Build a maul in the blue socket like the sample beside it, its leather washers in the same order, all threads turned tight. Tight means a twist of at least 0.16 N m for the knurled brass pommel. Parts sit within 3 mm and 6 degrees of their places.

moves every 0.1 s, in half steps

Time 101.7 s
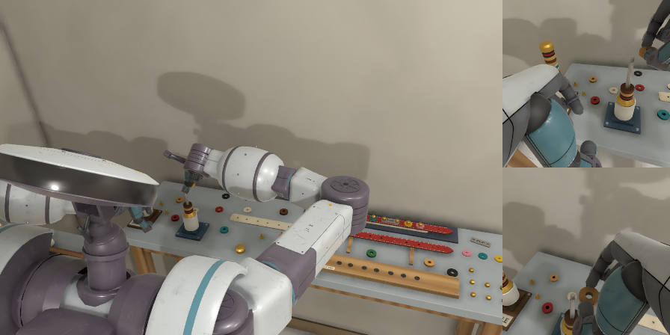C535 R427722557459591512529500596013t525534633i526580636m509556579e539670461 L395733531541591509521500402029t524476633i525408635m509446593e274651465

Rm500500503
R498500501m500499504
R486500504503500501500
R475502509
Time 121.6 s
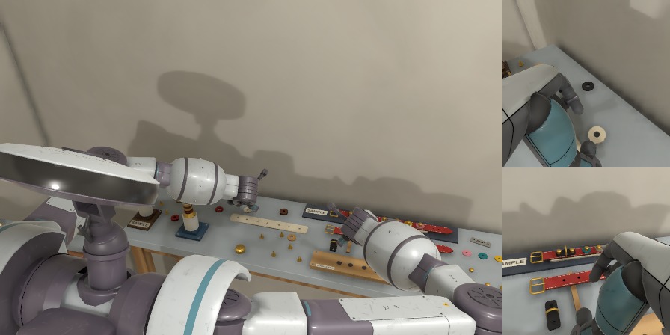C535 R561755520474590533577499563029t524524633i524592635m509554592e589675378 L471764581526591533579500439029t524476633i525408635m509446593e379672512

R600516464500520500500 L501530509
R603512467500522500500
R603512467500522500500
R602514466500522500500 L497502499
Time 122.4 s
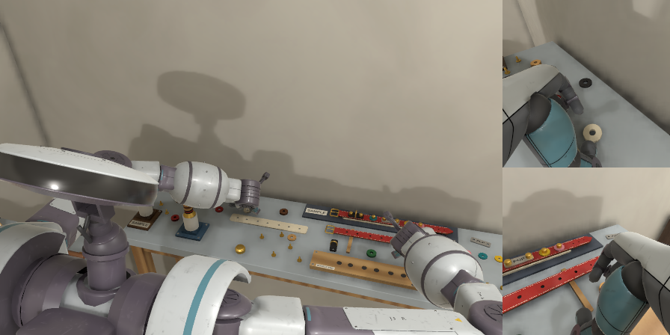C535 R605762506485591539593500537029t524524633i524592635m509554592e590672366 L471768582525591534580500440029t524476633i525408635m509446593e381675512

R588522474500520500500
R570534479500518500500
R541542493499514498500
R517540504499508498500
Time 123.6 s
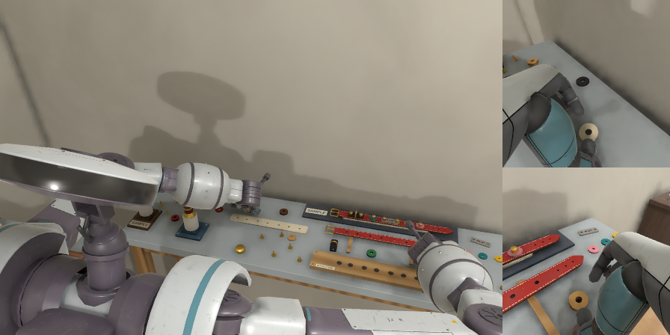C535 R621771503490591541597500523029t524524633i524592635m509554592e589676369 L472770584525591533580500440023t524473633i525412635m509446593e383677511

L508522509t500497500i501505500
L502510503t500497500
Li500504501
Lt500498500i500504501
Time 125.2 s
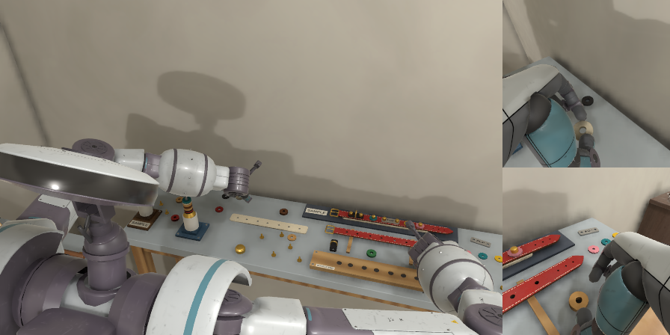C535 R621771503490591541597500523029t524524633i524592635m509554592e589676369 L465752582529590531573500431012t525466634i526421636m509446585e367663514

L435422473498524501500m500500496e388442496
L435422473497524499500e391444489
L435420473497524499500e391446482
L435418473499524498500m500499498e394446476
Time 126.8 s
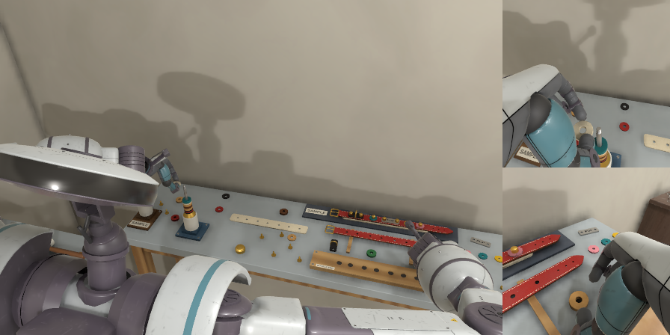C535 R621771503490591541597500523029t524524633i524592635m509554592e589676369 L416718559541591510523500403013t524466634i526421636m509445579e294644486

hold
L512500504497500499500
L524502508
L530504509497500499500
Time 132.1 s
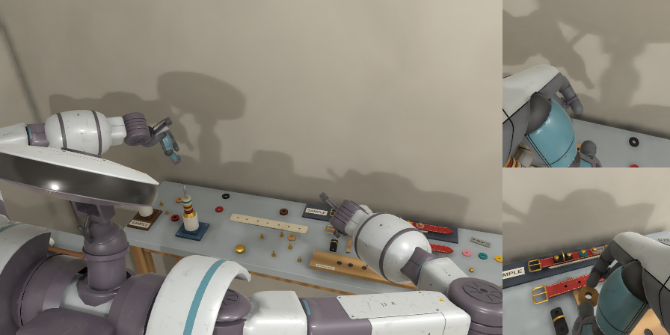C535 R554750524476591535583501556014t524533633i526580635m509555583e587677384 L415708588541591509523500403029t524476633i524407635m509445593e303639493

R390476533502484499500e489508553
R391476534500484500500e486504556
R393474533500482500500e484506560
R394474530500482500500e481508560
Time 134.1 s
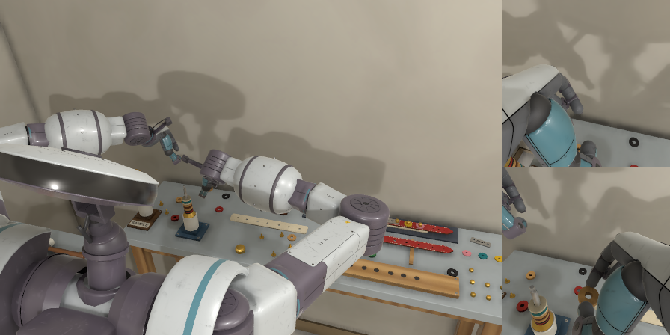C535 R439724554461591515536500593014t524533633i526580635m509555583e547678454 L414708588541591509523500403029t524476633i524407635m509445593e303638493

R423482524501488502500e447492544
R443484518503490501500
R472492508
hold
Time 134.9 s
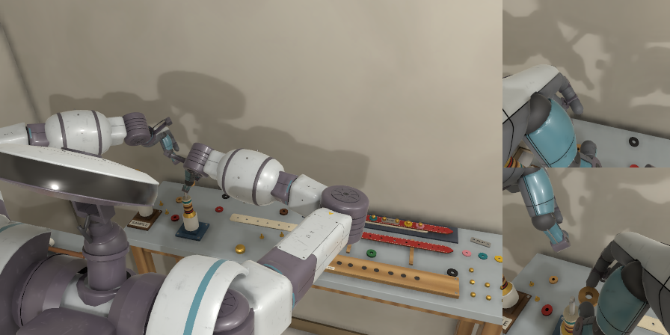C535 R427721558459590513529499596014t524533633i526580635m509555583e538677461 L415708588541591509523500403029t524476633i524407635m509445593e303638493

R475504506
R473506506
R478506507503500501500
R486508504
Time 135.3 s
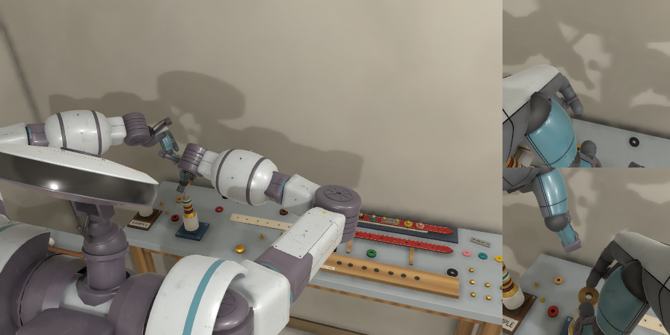C535 R422722559459590513529499596014t524533633i526580635m509555583e534678463 L414708588541591509523500403029t524476633i524407635m509445593e303638493

R494510502
R498514501
R500520500e498502501
R500526500
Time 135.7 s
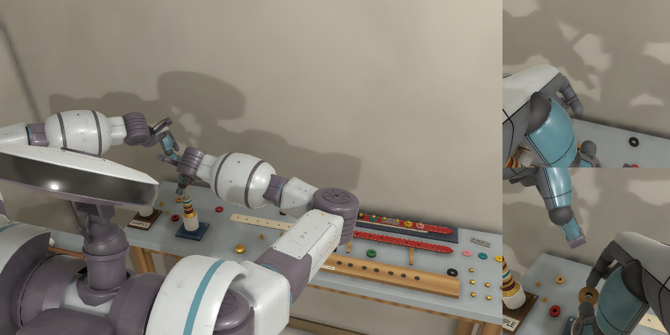C535 R421725559459590514529499596014t524533633i526580635m509555583e533680463 L415708588541591509523500403029t524476633i524407635m509445593e303638493

R501530502
R500540500
R500544500
R500542500 L500500500
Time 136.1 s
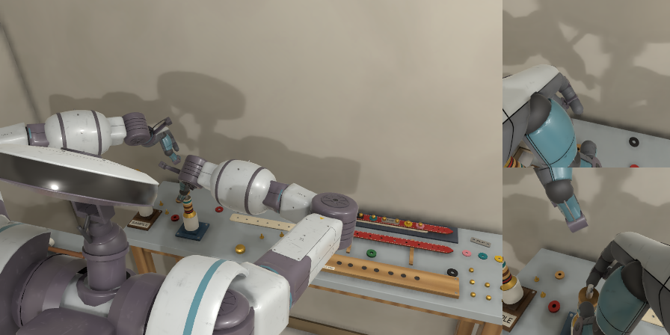C535 R421733559459590514529499596014t524533633i526580635m509555583e533684462 L414708588541591509523500403029t524476633i524407635m509445593e303638493

R500532500
R500516500e498502501
hold
hold
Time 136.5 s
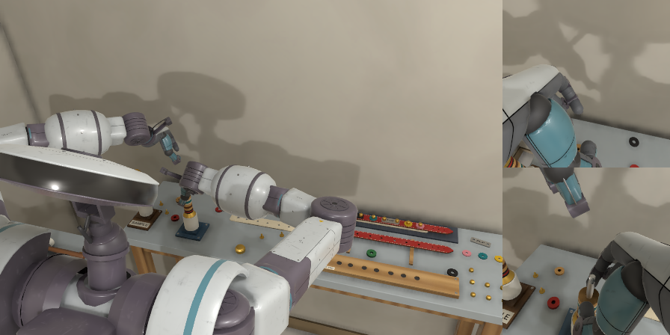C535 R421737559459590514529498596013t524533633i526580635m509555583e533686462 L414708588541591509523500403029t524476633i524407635m509445593e303639493

hold
R503502501t500501500
R506500498t500501500i500499500
R522496493t500499500i500501500
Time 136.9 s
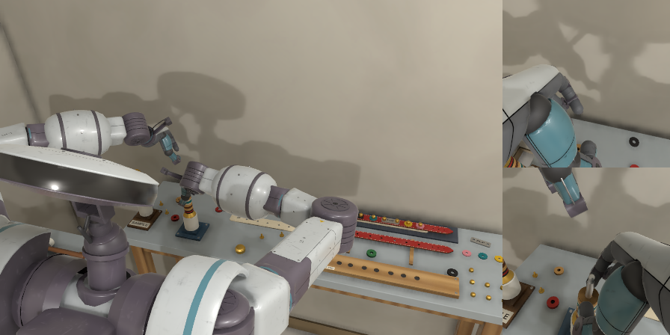C535 R421737559459590514529498596014t524533633i526580636m509555583e533686462 L414708588541591509523500403029t524476633i524407635m509445593e303639493

R542492487499502498500 L503502501
R565492479500506500500t500498500i500501500e550492468 L519510497500498500500
R584496472500510500500i500501500e562492455 L539520494500496500500
R599504465498516501500t500495500i499506500m500499504e567500445 L562536489500494500500
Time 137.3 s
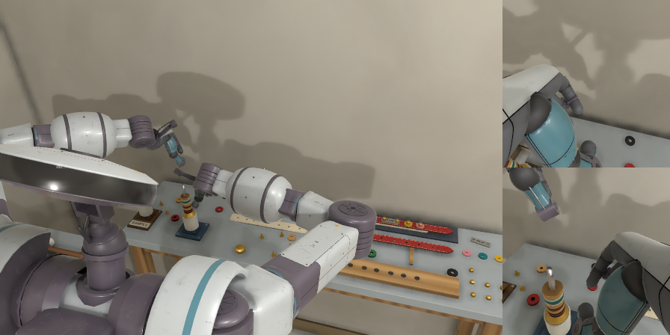C535 R436736554460590516534498594016t524531633i526582636m509555583e543685455 L419711587541591510525500403029t524476633i524407635m509445593e306639495

R603510464498520501500t500493500i499509500m500500507e564504440 L578544488501492502500
R604516462498522501500t500492502i499510499m500500507e561508439 L588554486501490502500
R603516464500522500500t500496501m500500505e558506439 L592554488500488500500
R603516464499522498500t500499500e554504437 L593558485500490500500
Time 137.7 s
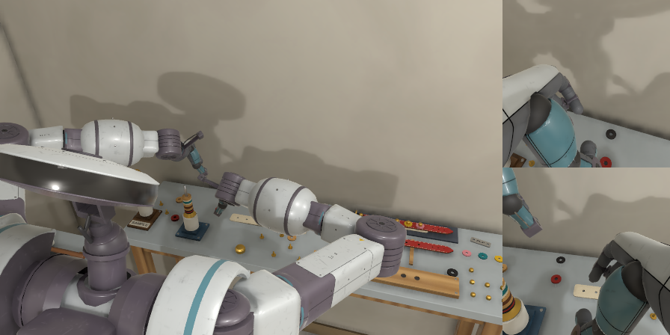C535 R459739547463590522549499587029t524523634i525592635m509554591e556686442 L438722585540591513532499405029t524476633i524407635m509445593e321643503

R602514463499522498500m500500502e551500436 L595552484502490499500
R602514463500524500500e549498435 L595554484503490501500
R604520462498524501500e546500435 L593558483501490502500
R605516463497522499500e543498434 L594552487500490500500
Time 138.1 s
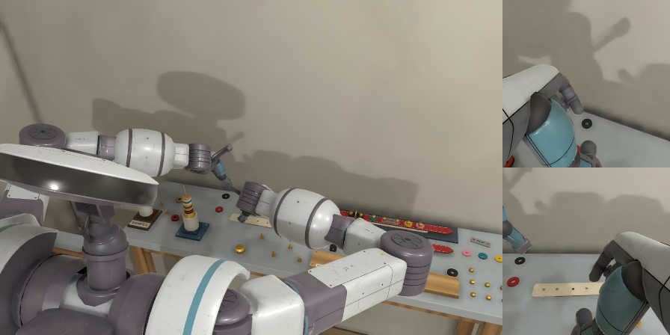C535 R481742540467590528563499577029t524524634i525593635m509554593e567686428 L458733582539591516538500408029t524476633i524407635m509445593e341649510

R602516463499522498500e540496434 L594554487500490500500
R602514463499522498500e537494436 L593556485500490500500
R603514464500522500500e534492435 L593554485503490501500
R603516464498524501500e533492436 L593556485503490501500
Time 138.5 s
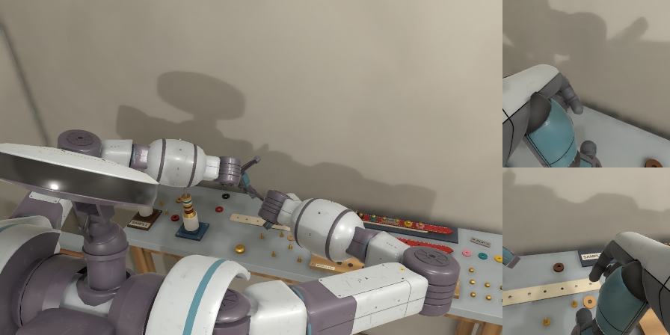C535 R503745533472590533575499566029t524524634i525593635m509554593e576685414 L478745580538591519545500411029t524476633i524407635m509445593e363657514

R602514463500524500500e529492438 L595554484502488499500
R602514463499522498500e527490438 L596554486500488500500e611544491
R602516463499522498500e525490439 L591556486500490500500e611544483
R603514464500522500500e521488441 L579554490503492501500e596542479
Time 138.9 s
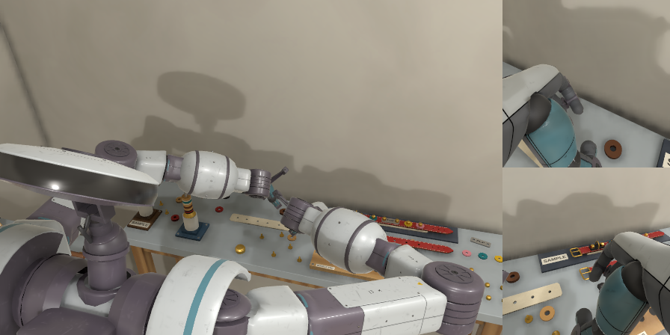C535 R525748525478590537585499553029t524524634i525593635m509554593e582683401 L498757577536591521552499414029t524476633i524407635m509445593e386667512

R602516463500524500500e518488443 L559556493503492501500e577546479
R602514466500524500500e517488446 L537552498e555540481
R600514464497522499500e514488448 L518542503e534530486
R602516463497522499500e512486449 L505526504500498500500
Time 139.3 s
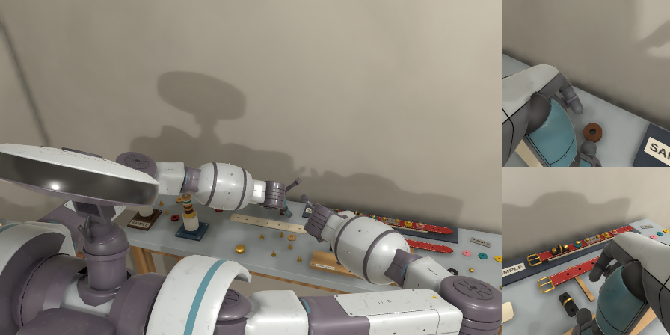C535 R548752518484591539593500538029t524524634i525593635m509554593e586681389 L505767577535591523554500416029t524476633i524407635m509445593e399675509

R603516464500524500500e511486455 L501510502
R602516466500524500500e511488457
R603516464500522500500e507490460
R603512464500522500500e507488462
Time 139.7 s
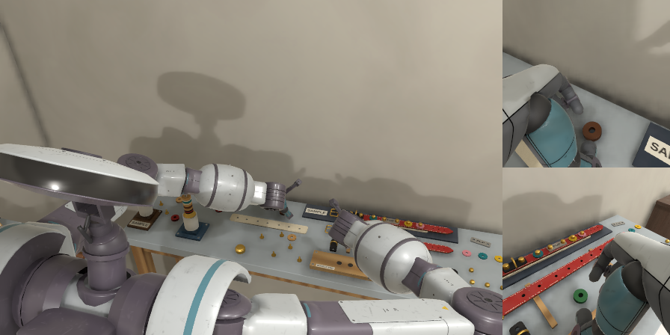C535 R570755511491591541598500522029t524524634i525593635m509554593e588678379 L505768577535591523555500416029t524476633i524407635m509445593e400676508

R602512463499524498500e506486465 L500498500
R600516464499524498500e504490473
R603514464500524500500
R603516464500524500500
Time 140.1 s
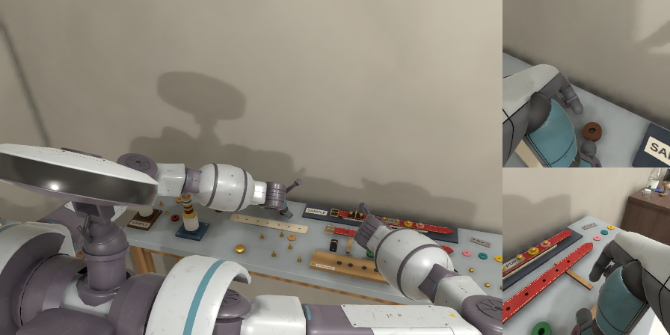C535 R592758504498591542600501504029t524524634i525593635m509554593e589675372 L505768577535591523555500416029t524476633i524407635m509445593e400676508

R603514464499522498500
R602514466499522498500
R602514466502524499500e501494487
R602514466502524499500e501494494
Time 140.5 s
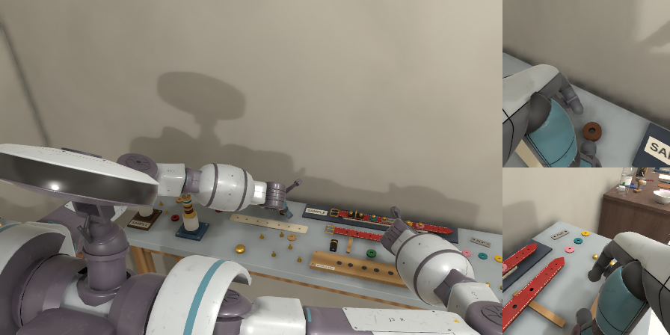C535 R614761496505591542599500488029t524524634i525593635m509554593e590675368 L505768577535591523555500416029t524476633i524407635m509445593e400676508

R602516466500522500500e501496497
R589524471500522500500
R572534480499520498500
R544542491499514498500
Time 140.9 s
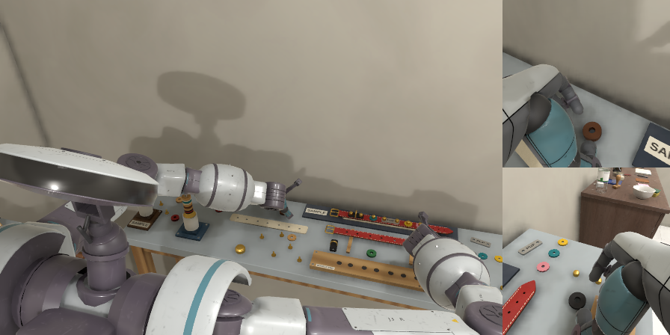C535 R632767491511591540596500473029t524524634i525593635m509554593e589676369 L505768577535591523555500416029t524476633i524407635m509445593e400676508

R522540500499508498500
R506524506
R499508503
hold
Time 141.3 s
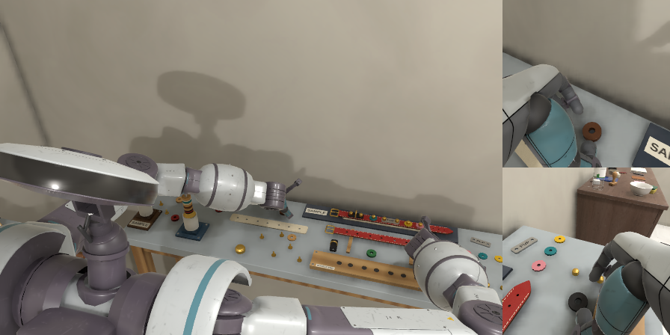C535 R634771492512591540596500471029t524524634i525593635m509554593e589678372 L505768577535591523555500416029t524476633i524407635m509445593e400676508

hold
L510514508t500499500i500502500
L517526515t500495500i501505500
L518530512
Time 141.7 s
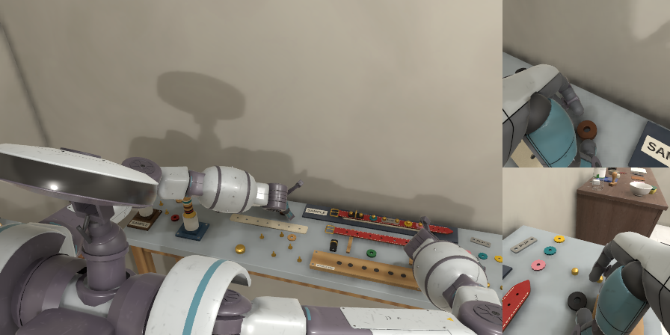C535 R634771492512591540596500471029t524524634i525593635m509554593e589678372 L507771579535591523555500416025t524474633i525411635m509445593e402679507

L510520508502500499500t500495500i501505500
L504512502t500497500i500505500
Li500505500
Lt500498500i500505500
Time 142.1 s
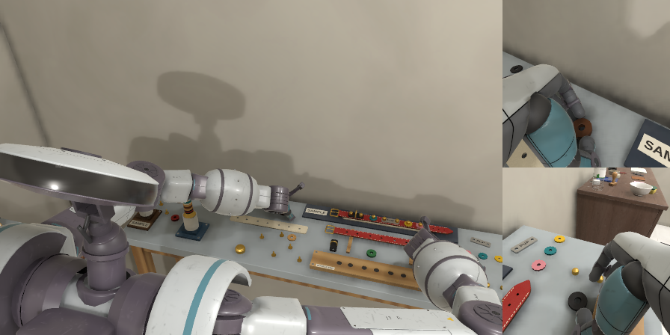C535 R634771492512591540596500471029t524524634i525593635m509554593e589678372 L508773580535591523555500416018t524470633i526417635m509445593e405681506

Lt500497500i501505500
Lt500497500i501505500
Lt500497500i501505500
Lt500500499i500501499
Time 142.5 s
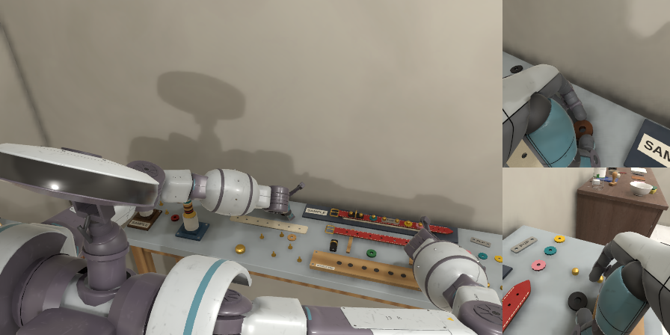C535 R634771492512591540596500471029t524524634i525593635m509554593e589678372 L508773580535591523555500416014t524467634i526421636m509445593e404681506

L500498500t500498499i500502499m500500498
L500480500t500496498i500504498m500501496
L496456500500502500500e484468513
L482434497500504500500t500495498i501506498m500500496e464450521
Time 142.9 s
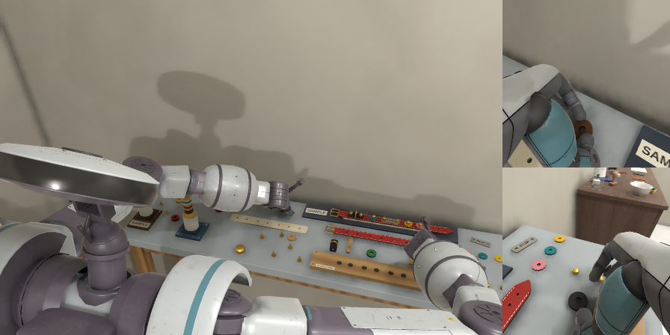C535 R634771492512591540596500471029t524524634i525593635m509554593e589678372 L507767579536591523554500416012t525466633i526420635m509446589e403678507

L465424494500504500500i501507498m500500496e442444525
L443424489500506500500m500500496e419442529
L426430486498508501500m500500496e399442527
L415436483497510499500e391446523
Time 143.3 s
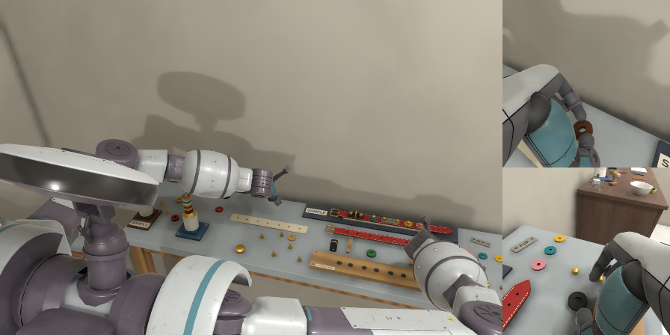C535 R634771492512591540596500471029t524524634i525593635m509554593e589679372 L495752577537590522550501414012t525466633i526421636m509446584e387666512

L414436484497510499500t500495498m500500496e390446514
L414434484498510501500e393446507
L414436481498510501500m500499497e394450502
L416438480498510501500e394454497
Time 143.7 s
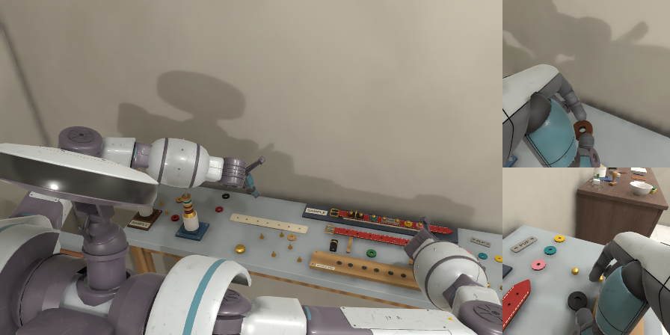C535 R634771492512591540596500471029t524524634i525593635m509554593e589678372 L477738572538590520544501410012t525466633i526421636m509445580e364655514

L415436483497510499500e396454491
L415436483497510499500e398456485
L415434483498510501500e396456479
L414438481498510501500e400462474
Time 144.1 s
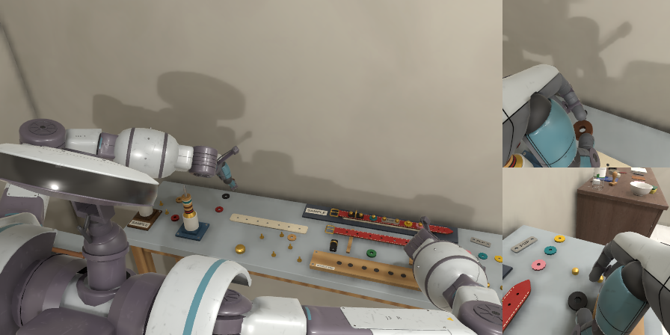C535 R634771492512591540596500471029t524524634i525593635m509554593e589679372 L459724568539590517538501407012t525466633i526421636m509445580e343646511

L415436483498510501500e398462468
L411444484498510501500e398472463
L405456482497510499500e394480457
L400476481497510499500e392490451
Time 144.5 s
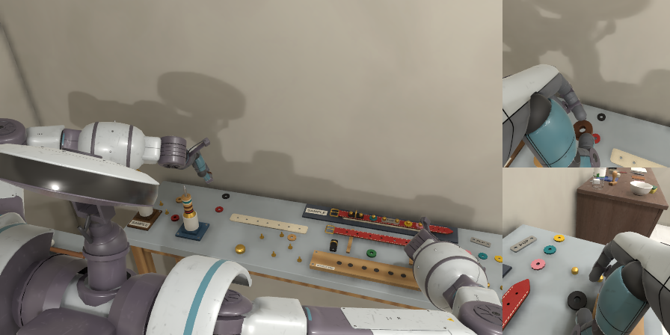C535 R634772492512591540596500471029t524524634i525593635m509554593e589679372 L441713564541590513531500405012t525466633i526421636m509445580e321640503

L399488480500510500500e393498445
L402512477498510501500e403512446
L412526481497510499500e413518446
L431528485
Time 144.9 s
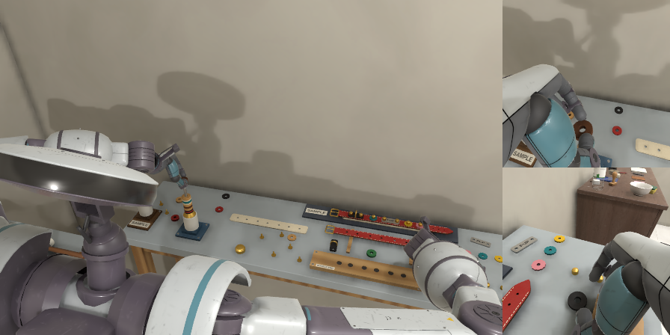C535 R634771492512591540596500471029t524524634i525593635m509554593e589678372 L421716560541590510524500403012t525466633i526421636m509445580e300641491

L451520491500504500500
L475512495
hold
hold
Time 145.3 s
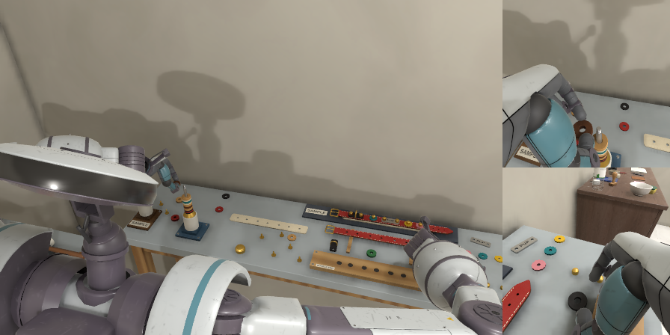C535 R634771492512591540596500471029t524524634i525593635m509554593e589678372 L416718558541590510523500403012t525466633i526421636m509445580e294644486

hold
L512500504503500501500
L526502507506500501500
L529504508507500500500
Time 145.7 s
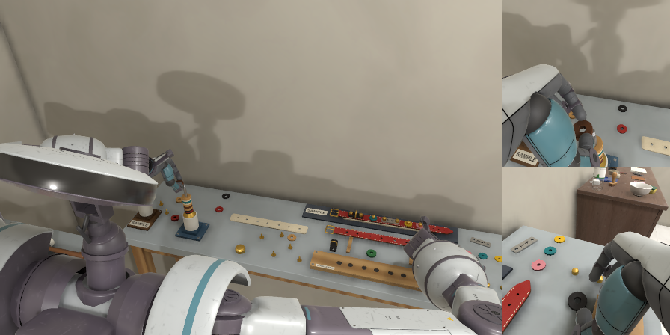C535 R633771492512591540596500471029t524524634i525593635m509554593e589678372 L419718559541590512523503403012t525466633i526421636m509445580e297644488

L526504507507500500500
L517506504
L508508502e513496509
L501514502
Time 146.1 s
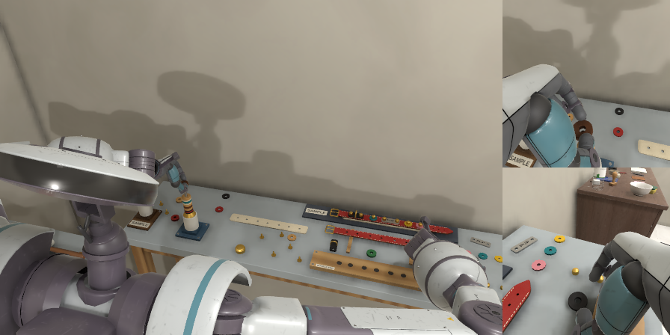C535 R634771492512591540596500471029t524524634i525593635m509554593e589678372 L422720561541590515523505403012t525466633i526421636m509445580e300644491

L500516500
L499524498
L500530500
L500536500
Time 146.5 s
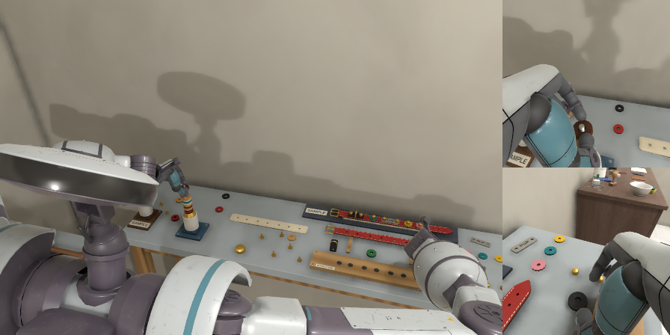C535 R634771492512591540596500471029t524524634i525593635m509554593e589679372 L422725561541590514523505403012t525466633i526421636m509445580e300646492

L500536500
L500530500
L499522498e504506502
L500512500
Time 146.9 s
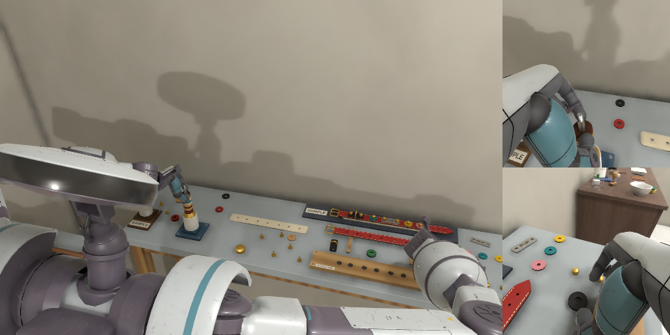C535 R634771492512591540596500471029t524524634i525593635m509554593e589679372 L422731561541590514523505403012t525466633i526421636m509445580e301650492

hold
hold
hold
L497498499t500497499i501506497m500500499
L497496499t500499500i500502499
